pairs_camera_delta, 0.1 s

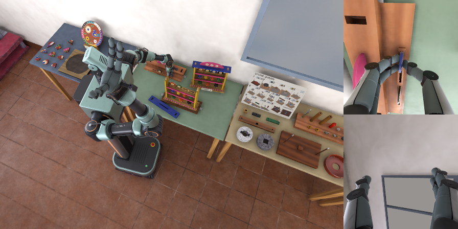R -174 -118 582, 12 -9 -99, 37 -92 13, 126, tips 0 -75 146, 12 74 147, -12 74 147. L -14 -386 2136, 6 36 93, -41 86 -31, 3, tips 0 10 146, 12 -9 147, -12 -10 147. Base. Camera 2553, -3 -44 -90

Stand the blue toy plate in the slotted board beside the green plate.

R: position x=+0 y=+0 z=+0 rotation rx=+0.0 ry=+0.1 rz=+0.0 index index_x=+0 index_y=+0 index_z=+0 middle middle_x=+0 middle_y=+0 middle_z=+0 | L: position x=+4 y=-7 z=-23 grip=-3 thumb thumb_x=+0 thumb_y=-23 thumb_z=-12 index index_x=+0 index_y=+18 index_z=-8 middle middle_x=+0 middle_y=+15 middle_z=-7
